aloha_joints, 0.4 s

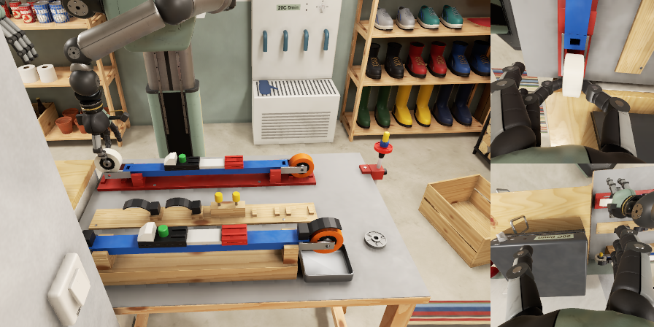R joints -24 146 35 99 -77 48 44, 503 -320 450, 0 0 -100, 0 100 0, 126, tips 0 -75 145, 23 74 147, 0 74 147, -23 74 147. L joints 99 -14 -114 76 -67 14 1, 475 -137 128, 0 1 -100, 100 -1 0, 22, tips 0 21 143, 23 -78 145, 0 -19 146, -23 -82 144. Torso joints 831. Base. Camera 1441 266 768, -81 3 -59, 4 100 -2
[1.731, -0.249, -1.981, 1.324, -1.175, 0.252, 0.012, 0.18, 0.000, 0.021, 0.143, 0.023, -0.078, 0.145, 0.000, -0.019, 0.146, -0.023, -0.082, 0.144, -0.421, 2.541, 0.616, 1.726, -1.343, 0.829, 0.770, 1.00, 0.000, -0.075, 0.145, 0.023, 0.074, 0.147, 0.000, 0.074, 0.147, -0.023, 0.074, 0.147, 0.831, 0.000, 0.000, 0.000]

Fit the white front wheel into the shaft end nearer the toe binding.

[1.669, -0.268, -2.024, 1.283, -1.141, 0.217, -0.003, 0.06, 0.000, -0.012, 0.126, 0.023, -0.078, 0.144, 0.000, 0.030, 0.111, -0.023, -0.082, 0.144, -0.421, 2.541, 0.617, 1.727, -1.343, 0.829, 0.770, 1.00, 0.000, -0.075, 0.145, 0.023, 0.074, 0.147, 0.000, 0.074, 0.147, -0.023, 0.074, 0.147, 0.831, 0.000, 0.000, 0.000]
